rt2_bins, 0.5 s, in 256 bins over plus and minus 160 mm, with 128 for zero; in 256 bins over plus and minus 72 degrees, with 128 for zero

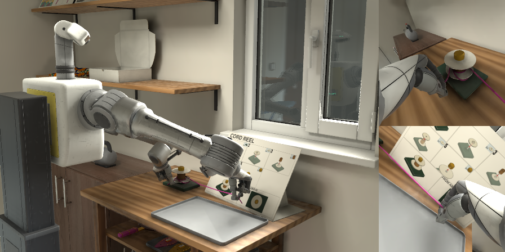R 590 -339 63, 0 0 -100, 100 9 0, 0, tips 19 45 122, 20 55 123, 7 48 67, -11 47 60. L 584 61 36, 40 -12 -91, -30 -95 -1, 0, tips 19 -45 123, 20 -56 124, 7 -49 68, -11 -47 60. Base. Camera -669 -1404 673, 67 72 -19, 73 -68 -1

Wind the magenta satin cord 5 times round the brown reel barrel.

0 128 128 128 128 128 128 255 128 128 128 128 128 128 128 128 128 128 128 128 124 173 129 131 140 106 255 128 127 128 128 128 128 128 128 128 128 128 128 128 128 128
